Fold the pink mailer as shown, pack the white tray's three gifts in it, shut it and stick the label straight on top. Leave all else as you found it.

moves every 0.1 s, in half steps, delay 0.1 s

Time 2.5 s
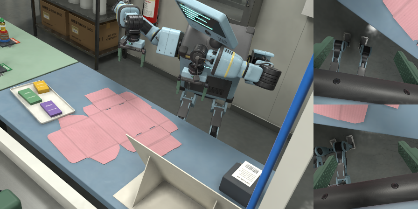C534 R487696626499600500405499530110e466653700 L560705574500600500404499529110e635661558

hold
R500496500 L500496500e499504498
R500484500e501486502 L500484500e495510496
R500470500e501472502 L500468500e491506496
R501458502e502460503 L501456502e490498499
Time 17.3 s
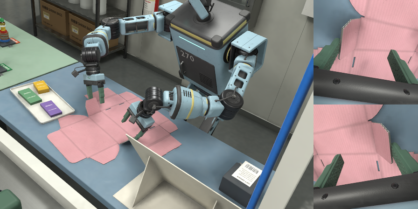C534 R452720566522590463438542566079e457669659 L493721523465590525438458566079e587677524

R519502485508494491481 L488504519508506491481
R521504484506496494500 L484504521
R521506481501498497485 L479506524502500499486
R524512477 L476512523
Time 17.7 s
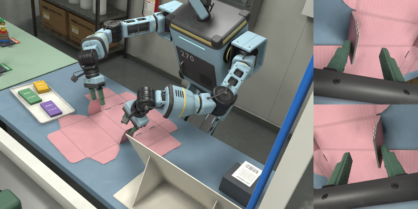C534 R456721562529591469438542566046e460670653 L489722528471591531438458566046e581677527

R523518475500500500496 L477518525500500500496
R521526476 L480526521
R519534480e512510481 L481534520
R514536485e510510485 L486538515
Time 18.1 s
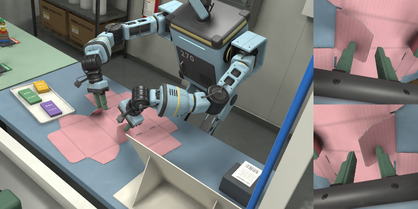C534 R461725557529591469438542566036e463672648 L485726533471591531438458566036e576679531

R510534490 L490534510
R506524494 L494524506
R502514499 L498514501
hold
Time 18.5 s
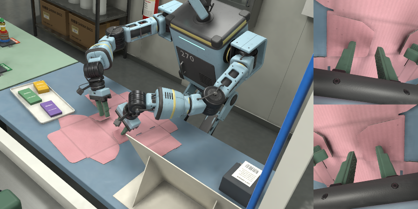C534 R463731555529591469438542566036e464674646 L483732535471591530438458566036e575682532

R500504500 L498506501
R500492500 L498494501
R499476498500500500506 L498478501500500500506
R501454497 L498454501501500502500
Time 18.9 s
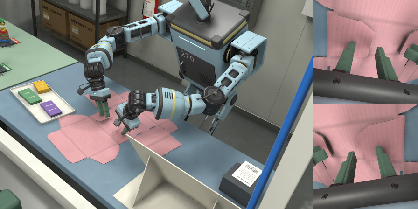C534 R463730555529591469438542566036e464673647 L483731535472591530437458566037e575681532

R500438500501500502515 L500438500500500500512e500464491
R495430507506500506500 L507430496495500496500
R488432519510500510513 L518430487490500490513
R483452547514498513500 L546452481485502486500
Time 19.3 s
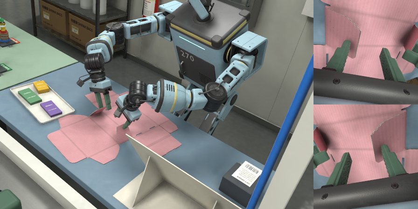C534 R463718555527592471437540567055e463667647 L483719535472592529437460567054e575675530

R479472576515494514509e471466554 L574472476485506486509
R480498594514494513500e465478568 L592498475486506487500
R483516595511494512509e468492578 L596516478487508489509
R482524598510492510500e472500580 L597524477490508490500
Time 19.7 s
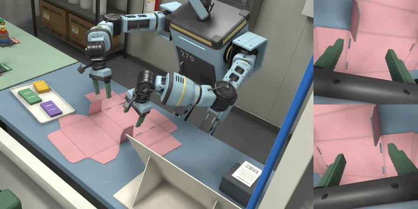C534 R459711570518596481432526568077e457660657 L497712530482597519436474572076e584670524

R484522597510492510508e478500575 L596524478491506489508
R484522597512492509500e482498574 L596524478490506490500
R485522591512494509506 L592522480490508490507
R488530576509494508500 L577528482492506491500
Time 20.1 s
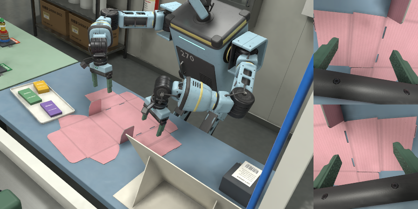C534 R454717594510599491426514566099e451660677 L521718524491599510439486578100e605672517

R490536559506496506500 L558536485493504492500e547504494
R492548539505498504500 L539548492495504496500e531508498
R496552521504498502500 L520552495
R499548510 L510550497499500498500
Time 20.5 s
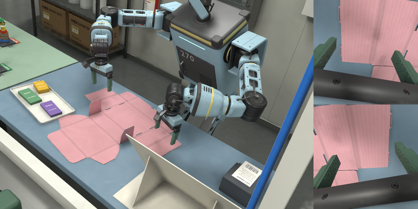C534 R453726605505600495424507564100e451663684 L532727522495600506441492580100e613674517

R499536503 L502538499
R500520500 L498518501
hold
L500500500
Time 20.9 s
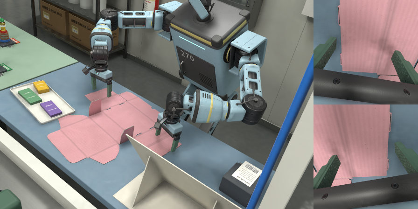C534 R452732606505600496423507564100e451665684 L533733521496600505441493580100e613677517

hold
R500502500 L500502500
R503508498 L500506500
R505516497 L500510500
R504516495 L498512501
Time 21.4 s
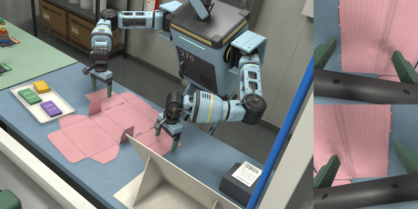C534 R453733606505600496423507564100e451666683 L533734521496600505441493580100e613677517

R504512495 L495512503
R507508492 L492506507
R510506490 L489504509
R512506489
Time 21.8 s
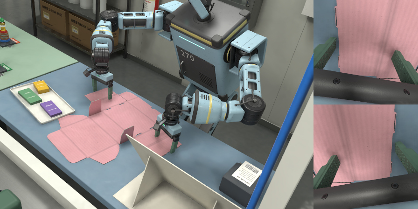C534 R453735605504600497424505564101e451666682 L532736522496600505441494580101e611678518

L494504506503502501500
L496502505
hold
hold
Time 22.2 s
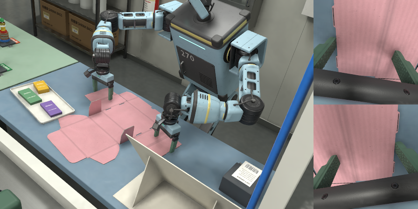C534 R454735604503600497424505564101e451667681 L532736522497600505440494580102e611678518

R506498494 L496498505
R506492494494498497500 L494494506500502504500
R505488493486500503500 L493488504494500513500
R506484494477500513500 L496486505488500523500
R506484494473500518500e497490543 L495486507484500528500
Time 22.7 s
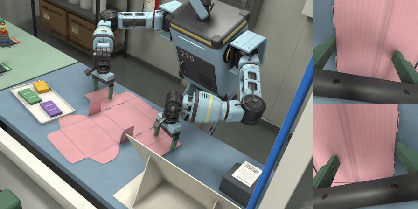C534 R454733604499599489424506564101e451666686 L532734522489599499440494580102e615678517

R508484493471500519500 L495486507482500529500
R508486493471502521500 L494488506480500530500
R507490492472504520500 L492490507482498529500e539498501
R505492488481512511500 L489490504489486520500
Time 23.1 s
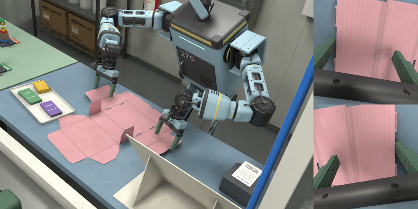C534 R454731604482594471425506565101e451666694 L531732522470594484440495580102e624678517

R501490486492522502500 L485490502496478509500
R503484485497516499500 L484484504502484503500
R506476487 L487474510
R513466486 L487466514
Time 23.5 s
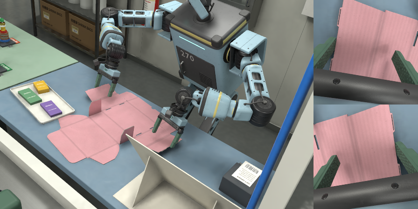C534 R454727602476593470432506573101e451665692 L529728522469593478431494572102e622677517

R514462485 L485462518
R516458484495498496500 L483458519505502504500
R517454481493500492500e499476494 L481456520507502508500
R519452477492500493500 L480452521507500508500
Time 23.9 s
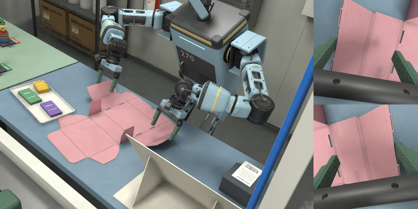C534 R457718599478592469433509573101e450661691 L527719525467592480432491573101e620675516

R523452475492498493500 L479452524508500507500
R525454475492498493500 L475454525509502508500e483482498
R525456475493498492500 L474458526508502507500
R523466475496498493500 L476466523506500503500
